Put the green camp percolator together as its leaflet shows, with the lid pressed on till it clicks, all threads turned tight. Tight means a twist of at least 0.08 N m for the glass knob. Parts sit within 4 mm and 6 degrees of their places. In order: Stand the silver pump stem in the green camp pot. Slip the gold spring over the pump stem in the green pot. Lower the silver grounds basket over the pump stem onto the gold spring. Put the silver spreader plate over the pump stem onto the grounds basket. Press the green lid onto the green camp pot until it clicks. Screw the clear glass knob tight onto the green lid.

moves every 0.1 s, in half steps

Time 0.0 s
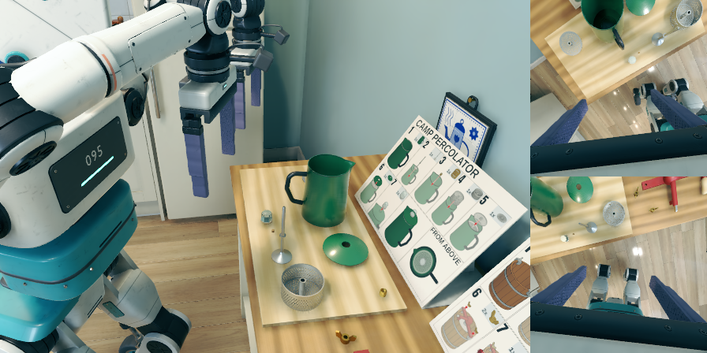C534 R480595396500600500475500403128e439541334 L491607479500600500475500403128e435551527

hold
B500500496
B500500487
B500500475
R500500498 L500500498 B500500462
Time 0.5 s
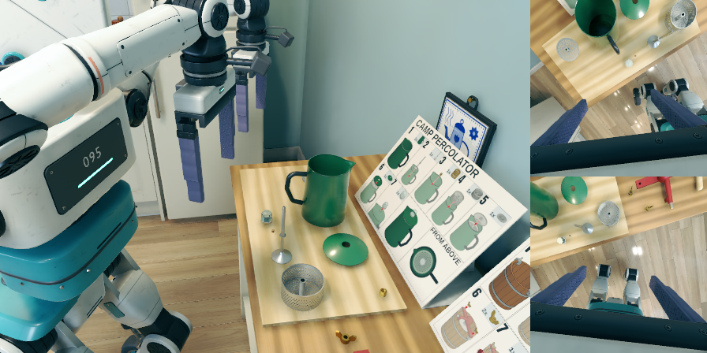C534 R479595391500600500470500405128e436541332 L495607473500600500470500405128e440551525

B500500451
L500500498 B500500441
L500500498 B500500434
R498500498 B500500429
L500500498 B500500427
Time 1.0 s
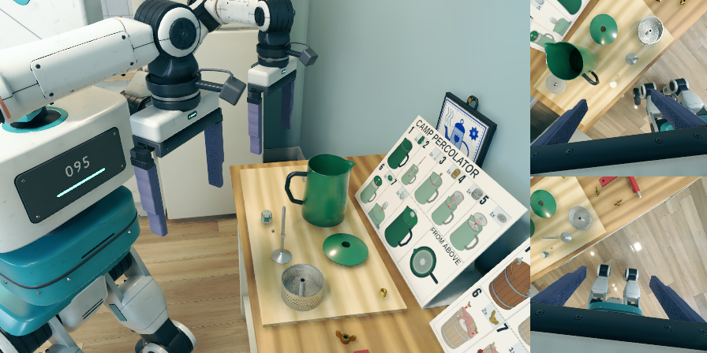C534 R471595369500600500448500415128e416541323 L507607445500600500448500415128e465550510

B500500426
B500500427
B500500431
B500500438
B500500446
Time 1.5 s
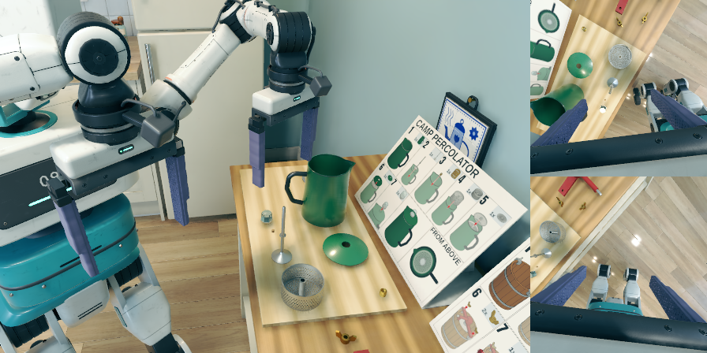C534 R457595349500600500427501431128e391541319 L511607413500600500427500431128e488550486

B500500456
R502500500 L500500502 B500500467
R502500502 B500500480
L502500502 B500500492
R502500502 L502500502
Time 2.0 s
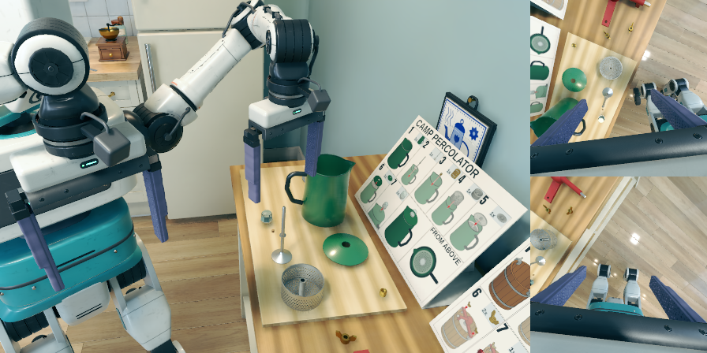C534 R451595343500600500421500438128e381541319 L511607402500600500422500438128e496550475

hold
hold
hold
L502514512500500500460
L504530529500500500460
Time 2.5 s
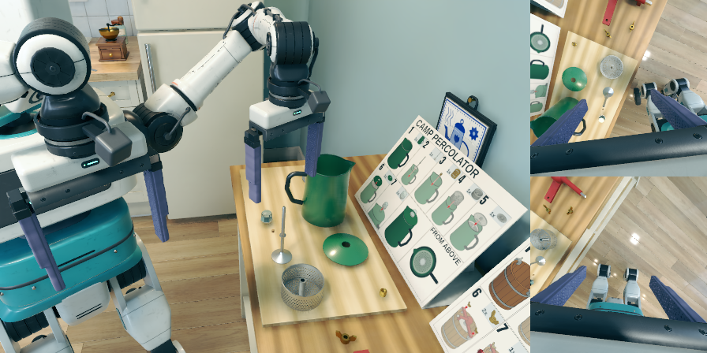C534 R451595343500600500421500438128e381541319 L511609404500600500422500438128e496552476

L506546541500500500460
L507554549500500500460
L507556551500500500460e510580546
L507554549502500500460e494558544
L506552545502500500471e474522541
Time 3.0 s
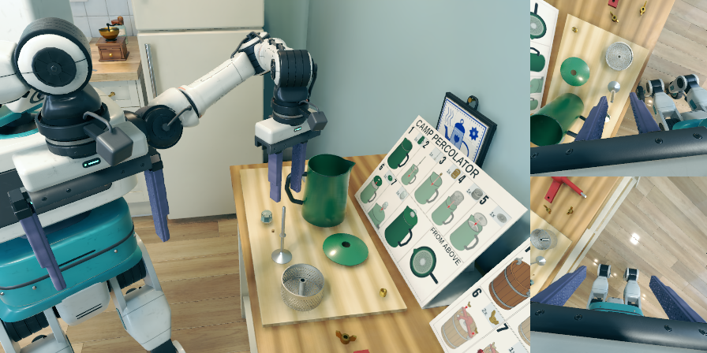C534 R452595343500600500421500438128e381541319 L513622416500600499422499438045e498570488

L506548543e462500539
L505540539
L504530531
L501518518
hold
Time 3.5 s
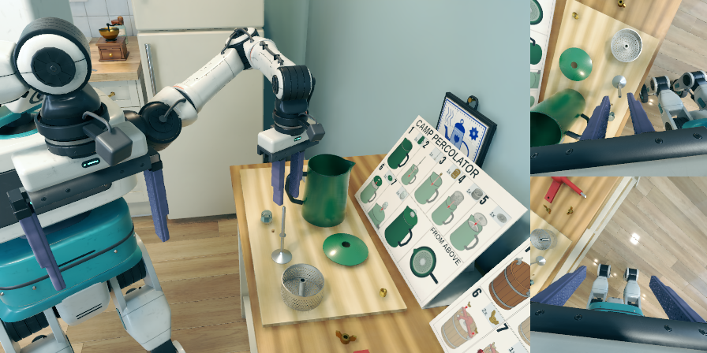C534 R452595343500600500421500438128e381541319 L514632425499600500422499438035e490570496

L500502502
hold
hold
L498512498
L496528497
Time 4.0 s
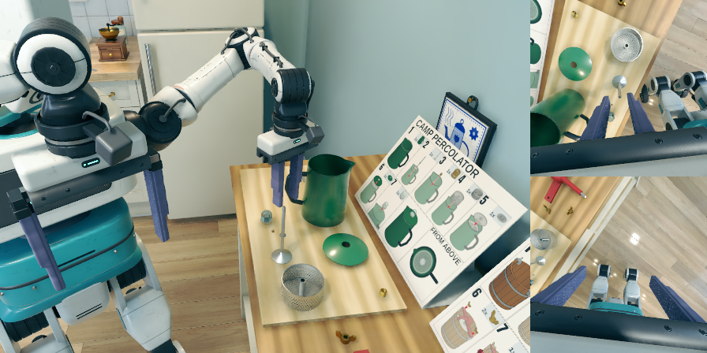C534 R451595343500600500421500438128e381541319 L513634425500600500422500438035e490570496

L496538499
L498540500
L500536500
L500530500
L500520500
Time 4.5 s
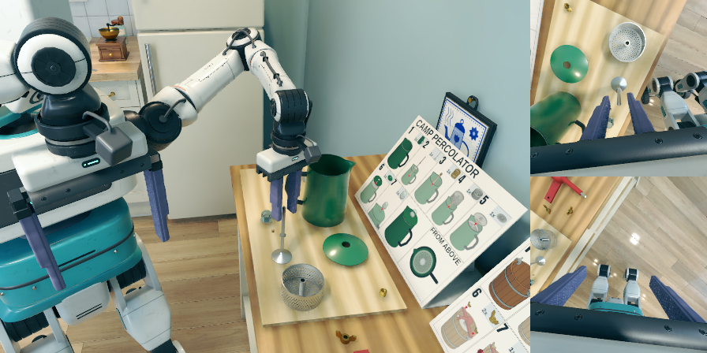C534 R452595343500600500421500438128e381541319 L513644425499600500422500438035e490570496

L500512500
hold
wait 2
L500500500500500500465
hold
hold
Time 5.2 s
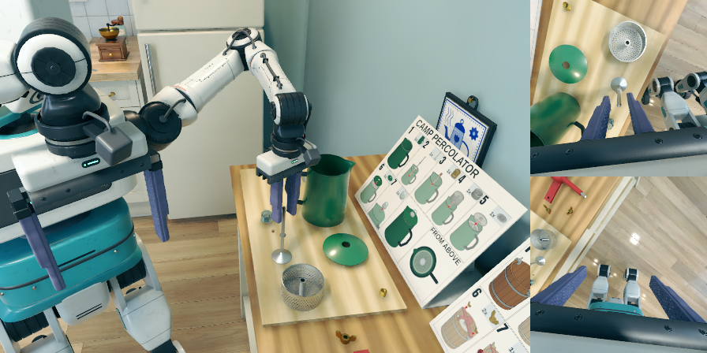C534 R452595343500600500421500438128e381541319 L513645425500600500422500438023e490570496

hold
hold
hold
L500492500
L500480500
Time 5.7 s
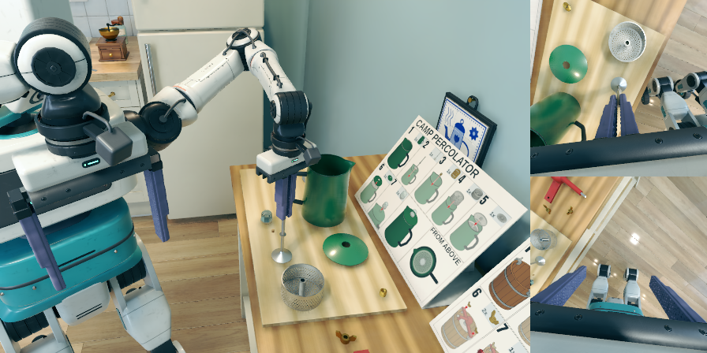C534 R452595343500600500421500438128e381541319 L513644425499600500422500438007e490570496

L502462502
L503444505
L508426511
L515414520
L522410531
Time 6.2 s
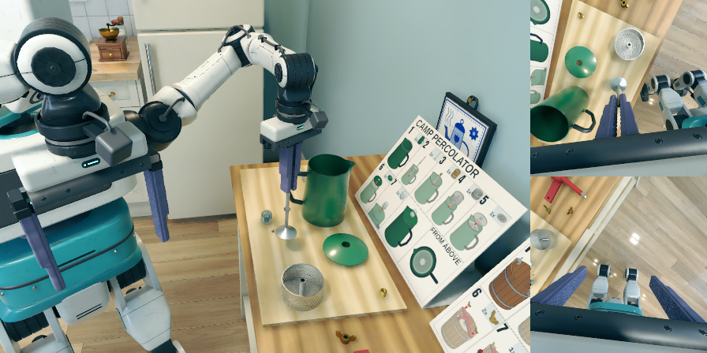C534 R452595343500600500421500438128e381541319 L515627427500600500422500438007e488568497

L528412542e473470506
L535418549e455444502
L541424554e452436495
L544432561e457444492
L547438565e473466494
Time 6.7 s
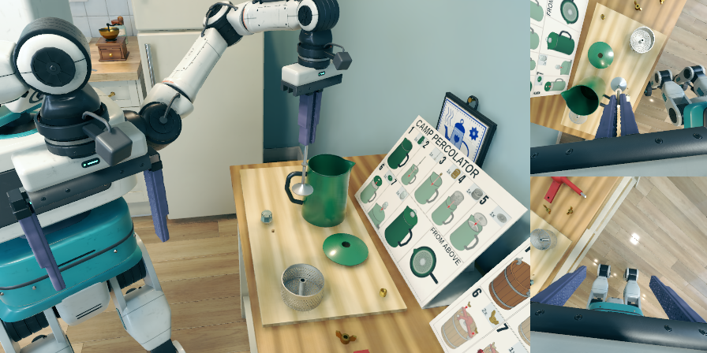C534 R451595343500600500421500438128e381541319 L526603443499600500422499438007e477555497

L550446572e489482494
L554456574e490476488
L554468574e496480487
L552482574e507498493
L546500561e509502495
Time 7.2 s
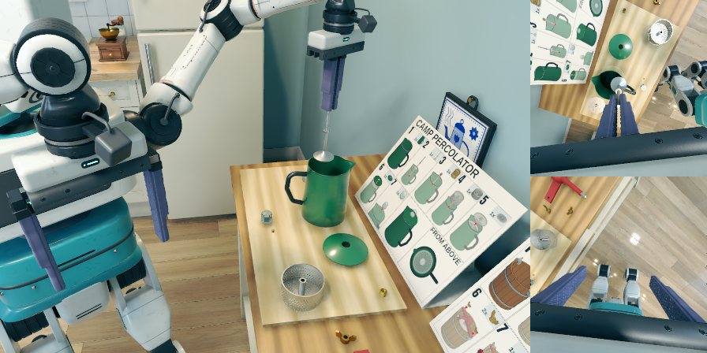C534 R451595343500600500421500438128e381541319 L540594463499600499422499438007e476551494

L531516541e501494494
L517520523e494494497
L507518509e495500503
L504514503e497504504
L502508500
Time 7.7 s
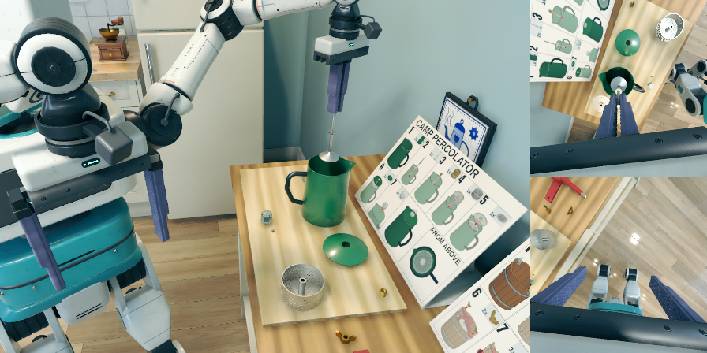C534 R452595343500600500421500438128e381541319 L544598468500600500422500438007e476551494

hold
hold
L502520500
L502544500
L502568500
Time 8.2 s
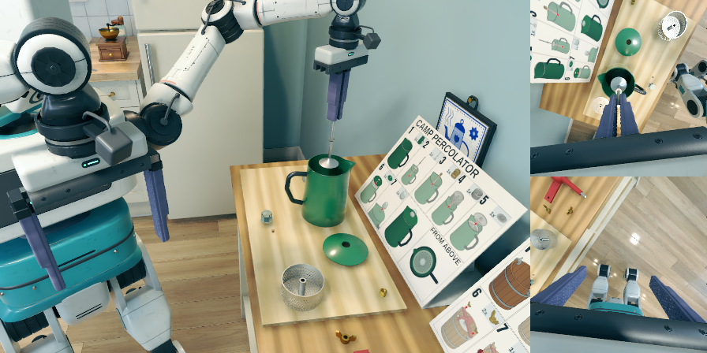C534 R452595343500600500421500438128e381541319 L544605468500600500422500438007e477553495

L500586500
L500594500e495524520
L500596500e498520514
L500596500e500522512
L500592500e505520509
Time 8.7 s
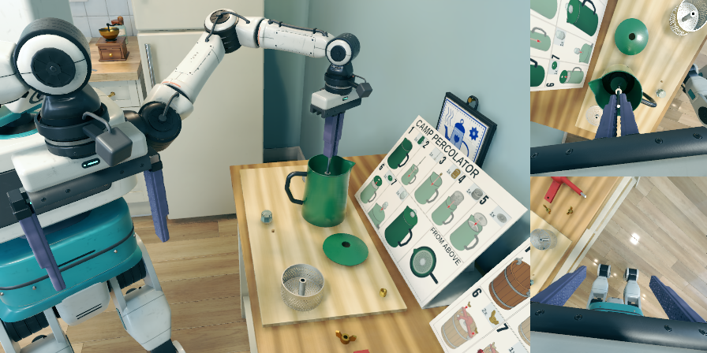C534 R452595343500600500421500438128e381541319 L544631468499600500422500438007e476560500

L500574500
L500554500
L500532500
L500518500
L500512500
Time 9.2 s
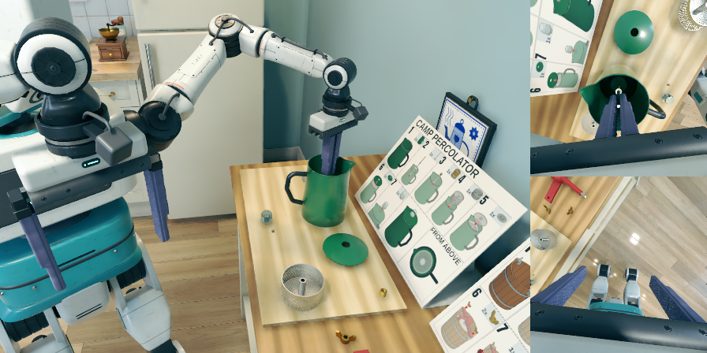C534 R452595343500600500421500438128e381541319 L544643468500600500422500438007e478563501

L500512500
hold
hold
hold
L500500500500500500528
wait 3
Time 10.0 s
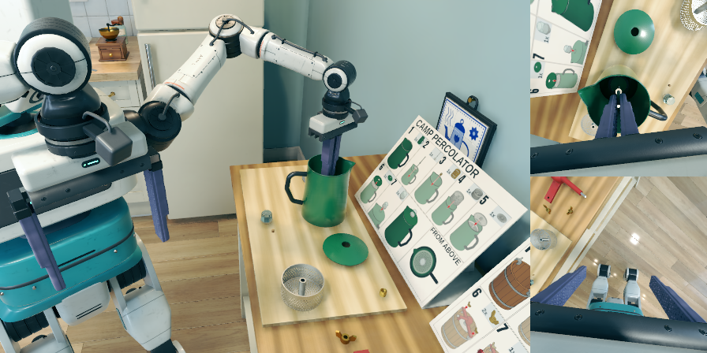C534 R452595343500600500421500438128e381541319 L544644468500600500422500438017e478563501

hold
hold
hold
hold
L500488500
L500466500
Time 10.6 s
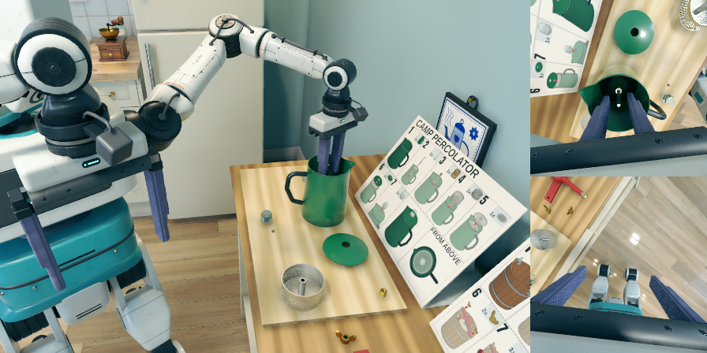C534 R452595343500600500421500438128e381541319 L544642468500600500422500438035e478563501

L500448498
L503440492
L507446479
L514464460
L521486438
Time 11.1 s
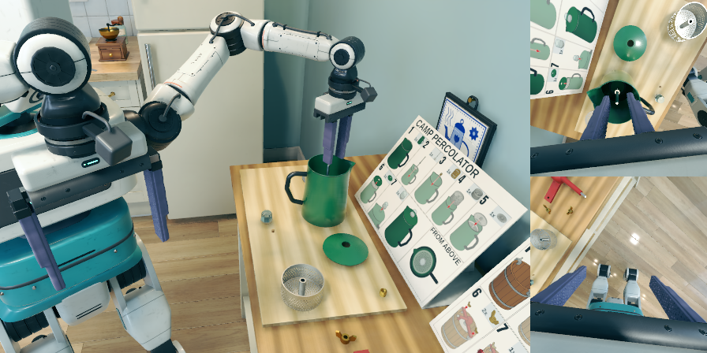C534 R451595343500600500421500438128e381541319 L546629461500600500422500438035e480561499

L529506421
L533524410e564522463
L534534406e567530457
L531538409
L527538421
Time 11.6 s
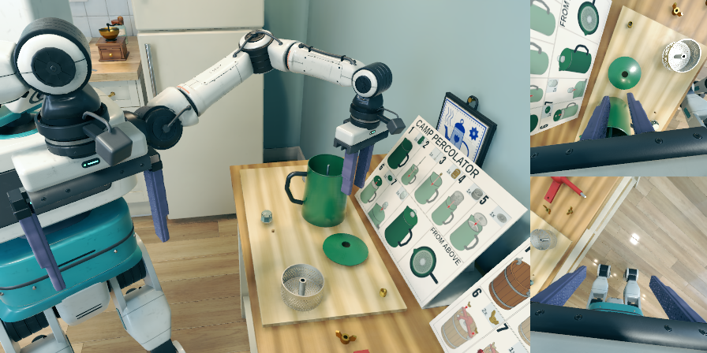C534 R452595343500600500421500438128e381541319 L555637437499600501422500438035e498569488

L526538429498500498500
L523536437
L523536441e525482451
L523536439e521458436
L526542429e525464423
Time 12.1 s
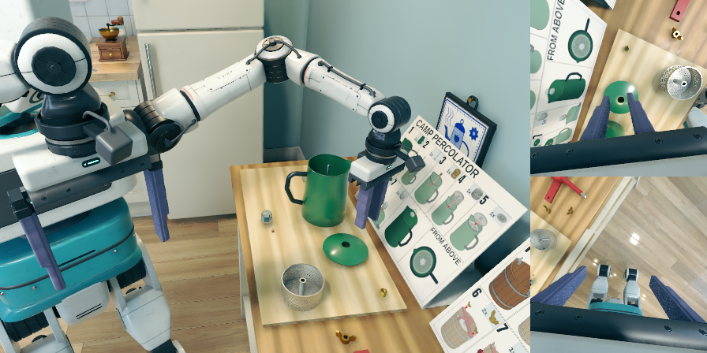C534 R452595343500600500421500438128e381541319 L560646422499600501422500438035e508569474

L530552419e531482411
L530560415
L530562417
L524556431
L518548446
